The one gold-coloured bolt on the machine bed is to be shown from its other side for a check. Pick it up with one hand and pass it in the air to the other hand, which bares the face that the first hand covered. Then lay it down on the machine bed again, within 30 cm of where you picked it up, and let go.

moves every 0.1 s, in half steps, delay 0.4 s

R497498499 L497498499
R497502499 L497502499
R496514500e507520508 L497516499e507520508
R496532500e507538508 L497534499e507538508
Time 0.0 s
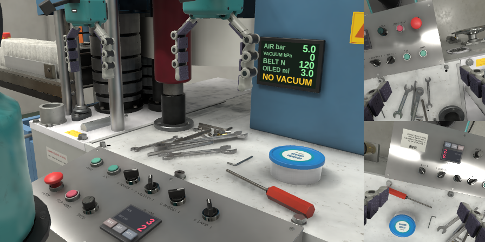C517 R515531402500600500426500567116e466414328 L453536457500600500426500567116e402415389

R496550500e509554511 L496552500e508554509
R497562499e511560515 L496562500e511560512
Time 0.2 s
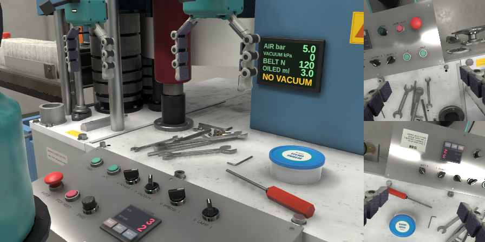C517 R515531402500600500426500567116e466414328 L453536457499600500426500567116e402415389

R497562499e510560513 L496560500e510560513
R498556501e509558511 L497556499e509558511
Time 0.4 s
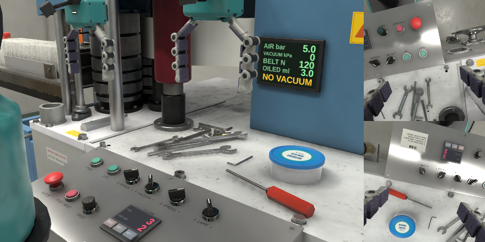C517 R515533402500600500426500567116e466415328 L453538457499600500426500567116e402415390

R498550501e508556509 L498552501e507556508
R496544500e506554506 L497546499e506554506
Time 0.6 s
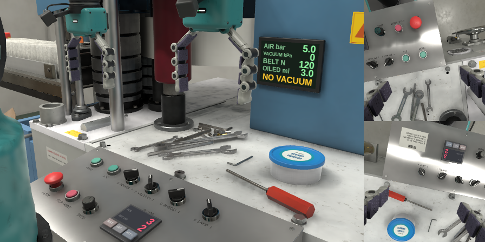C517 R515537402500600500426500567116e466419328 L453543457499600500426500567116e402419390

R496534500e500550500 L497534499e499550498
hold
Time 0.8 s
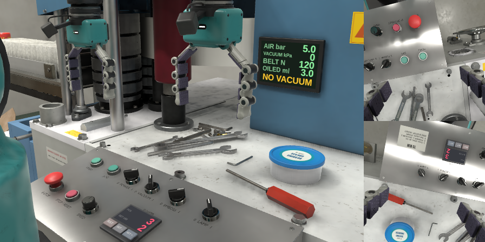C517 R515543402500600500426500567116e466424329 L453548457499600500426500567116e403424390

R497504499
hold
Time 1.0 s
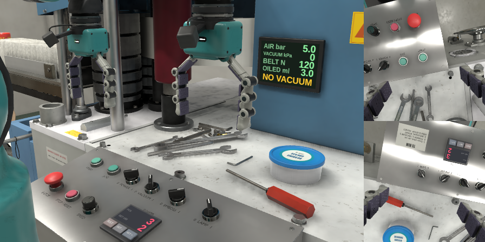C517 R515548402500600500426500567116e466428329 L453553457499600500426500567116e403429390

hold
hold
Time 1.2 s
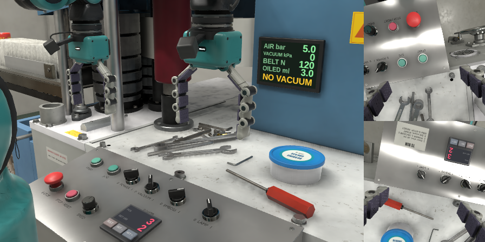C517 R515551402500600500426500567116e466434328 L453556457499600500426500567116e402434389

R499498510501504502460
R500498521500512504460
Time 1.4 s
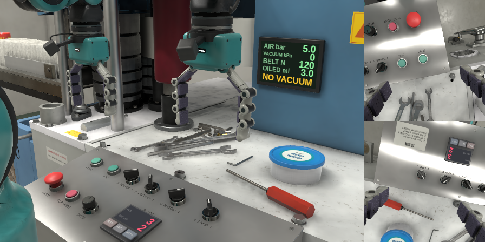C517 R515551402500600500426500567116e466434328 L453556457499600500426500567116e402435389

R503498542499522507460
R507500561499530510460
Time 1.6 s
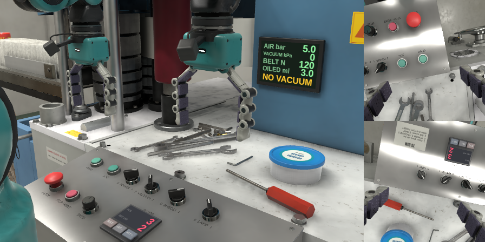C517 R515551402500600500426500567116e466434328 L453556457499600500426500567116e402435389

R510500575499536514460
R511500581500540516462
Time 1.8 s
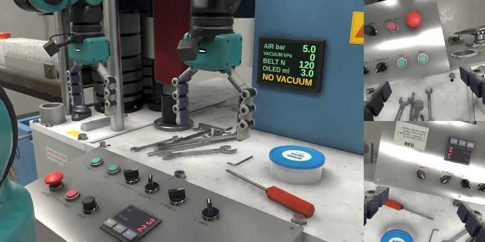C517 R515551403499600500427499568115e466434328 L453556457499600500426500567116e402435389

R512500583498542517500
R512500583500542516500
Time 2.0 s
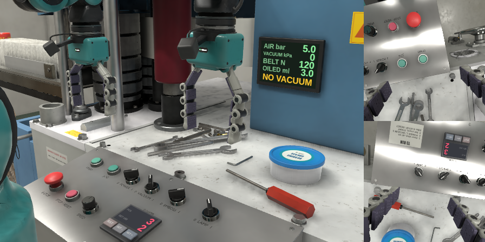C517 R516551406497600500432498573077e467435331 L453556457499600500426500567116e402435389

R510502584500542516500
R510502584500542516500
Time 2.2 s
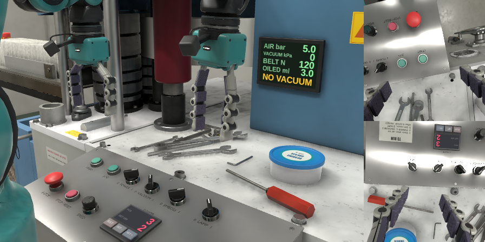C517 R517551415491600500443495582035e472438338 L453556457499600500426500567116e402435389

R510502584500544516500
R513502584500544516500
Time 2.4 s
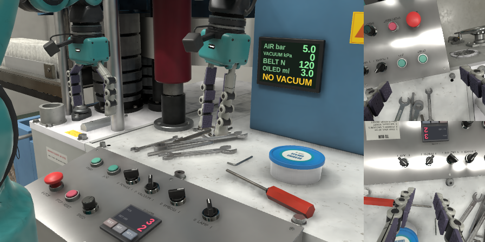C517 R518551420488599501451493587036e474439341 L453556457499600500426500567116e402435389

R512504583500544516500
R512504583500542516500
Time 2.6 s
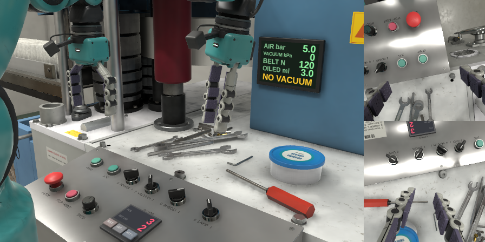C517 R519552427483599502462492592036e477442346 L453556457499600500426500567116e402435389

R510504584500542516500
R511504585503542517500
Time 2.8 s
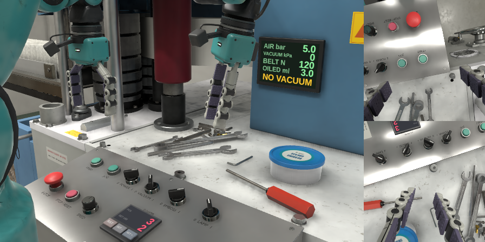C517 R521552436478597505478490597036e482447353 L453556457499600500426500567116e402435389

R511506585503542517500
R513508584500542516500
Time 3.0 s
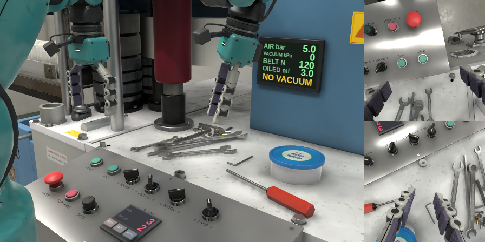C517 R522553443474596507491490599036e484450357 L453556457499600500426500567116e402435389

R512508583500542516500
R510510584500544516500
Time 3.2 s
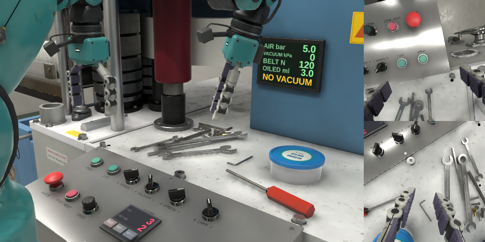C517 R523553448471595509500490600036e486452359 L453556457499600500426500567116e402435389

R510510584500544516500
R512512583500544516500
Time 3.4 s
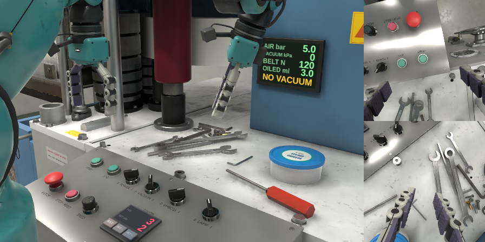C517 R524554455468594514513490599036e488456363 L453556457499600500426500567116e402435389

R512514583500542516500
R511518581502542515500
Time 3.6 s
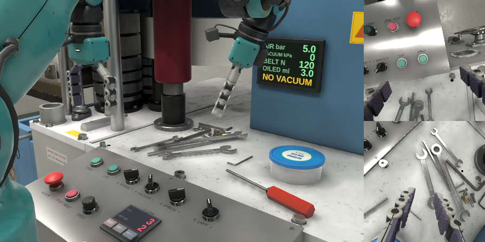C517 R526555463465592517525492596036e491461367 L453556457499600500426500567116e402435389

R511522581502542515500
R512524578502544515500
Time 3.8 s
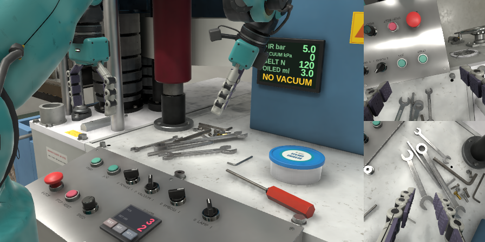C517 R527556470463591521538494592036e493466370 L453556457499600500426500567116e402435389

R511530576500544516500
R511536572500544516500
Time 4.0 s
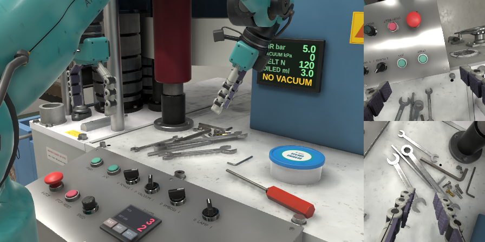C517 R528558477462589525549496587036e495471373 L453556457499600500426500567116e402435389

R508544562500542516500
R508548551502538515500
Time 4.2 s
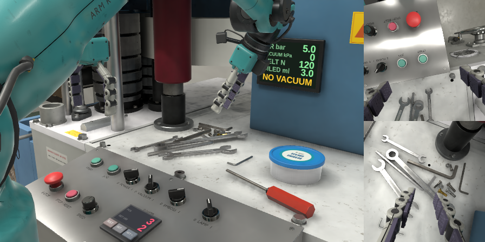C517 R529560485461587531562500578036e497479378 L453556457499600500426500567116e402435389

R504544536501532511500
R501534522502524508500
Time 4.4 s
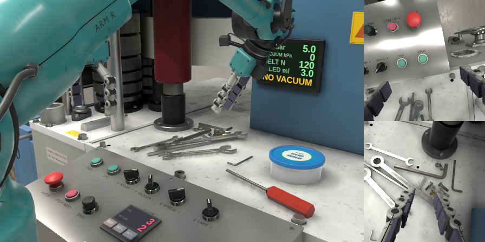C517 R530562490461585535569502572036e498482379 L453556457499600500426500567116e402435389

hold
R497506504
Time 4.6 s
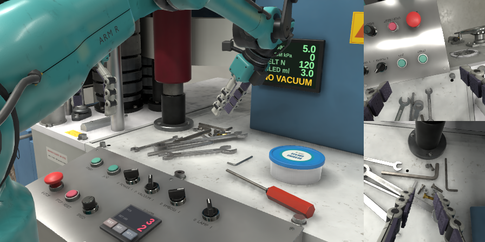C517 R531566495461584539577506563036e499488382 L453556457499600500426500567116e402435389

R498500501500502500500
hold
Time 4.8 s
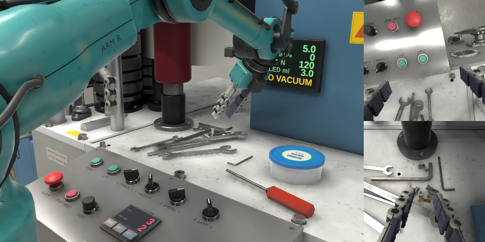C517 R532570498462582543583509556036e500492383 L453556457499600500426500567116e402435389

hold
hold
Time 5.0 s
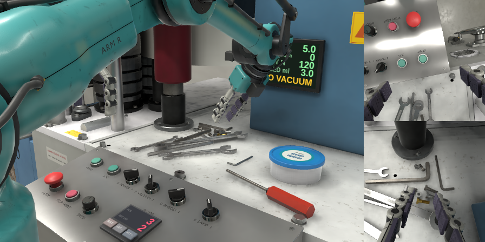C517 R532572499463581545584510553036e500493383 L453556457499600500426500567116e402435389

hold
hold
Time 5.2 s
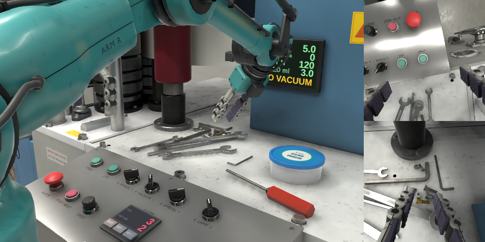C517 R532572499463581545585510552036e500494383 L453556457499600500426500567116e402435389

R495494498
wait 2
R496496500
R496496500
